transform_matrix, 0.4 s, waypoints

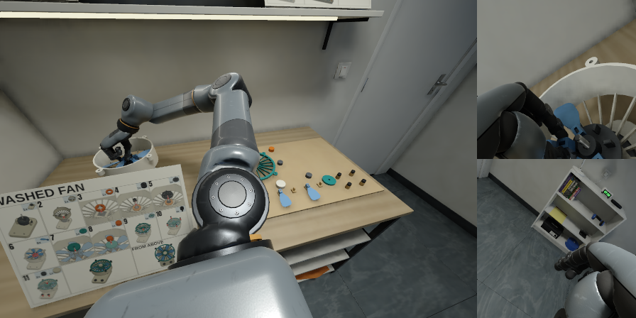R 436 -267 267, -1 0 -100, 100 1 -1, 96, tips 17 -13 122, 29 106 123, 6 107 125, -18 107 121. L -254 661 156, -8 -3 -100, 97 22 -8, 0, tips 16 -34 124, 24 -57 125, 6 -44 65, -13 -42 58. Base. Head 76 40. Camera 71 83 552, 19 75 -64, 97 -24 0
right matrix: -0.006 1.000 -0.005 0.436 1.000 0.006 -0.002 -0.267 -0.002 -0.005 -1.000 0.267; gripper: 0.096; thumb: 0.017 -0.013 0.122; index: 0.029 0.106 0.123; middle: 0.006 0.107 0.125; ring: -0.018 0.107 0.121
left matrix: -0.219 0.973 -0.076 -0.254 0.976 0.218 -0.025 0.661 -0.008 -0.080 -0.997 0.156; gripper: 0.000; thumb: 0.016 -0.034 0.124; index: 0.024 -0.057 0.125; middle: 0.006 -0.044 0.065; ring: -0.013 -0.042 0.058
base: 0.000 0.000 0.000
head: 1.327 0.691

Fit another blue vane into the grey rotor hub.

right matrix: -0.005 1.000 -0.005 0.436 1.000 0.005 -0.002 -0.267 -0.002 -0.005 -1.000 0.267; index: 0.029 0.106 0.124
left matrix: -0.219 0.973 -0.074 -0.255 0.976 0.217 -0.027 0.662 -0.010 -0.078 -0.997 0.150; thumb: 0.018 -0.041 0.122; index: 0.023 -0.050 0.123
